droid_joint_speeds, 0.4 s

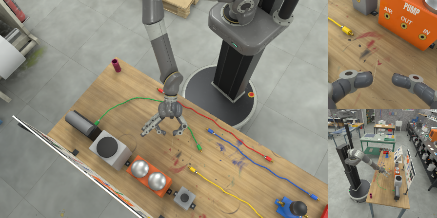R joints 35 63 38 121 -13 -26 45, 620 149 78, 53 49 -69, 73 -68 8, 29, tips 0 -27 158, 30 125 157, 0 25 160, -30 125 157. Torso joints 943. Base. Camera 823 460 1297, -21 -32 -92, -75 66 -7

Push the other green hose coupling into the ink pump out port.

[-0.39, -0.04, -0.07, 0.09, 0.06, 0.01, -0.16, 0.81, 0.000, 0.000, 0.000, 0.000, 0.000, 0.000, 0.000, 0.000, 0.000, 0.000, 0.000, 0.000, 0.000, 0.000, 0.000, 0.000]
